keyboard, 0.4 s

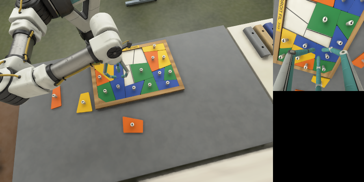R -114 633 354, 1 100 -1, 4 -1 -100, 28, tips 0 -21 200, 17 10 199, -18 11 200. Base. Camera 700, -3 92 38, 100 4 0

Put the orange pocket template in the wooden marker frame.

> d29 r1 s103 x1
